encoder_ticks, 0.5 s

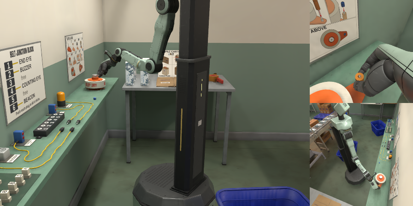R joints 8 11 96 14 -63 33, 694 10 74, 23 51 -83, 87 -49 -6, 8, tips 20 36 149, 21 73 150, 9 54 75, -13 52 68. Torso joints 726. Base. Camera -999 1673 533, 55 -79 -28, -82 -57 1
2137,2169,3142,2205,1334,2419,8,20,36,149,21,73,150,9,54,75,-13,52,68,726,0,0,2048

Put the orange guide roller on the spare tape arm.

2137,2165,3129,2205,1353,2416,0,22,46,146,23,62,147,9,54,75,-13,52,68,726,0,0,2048
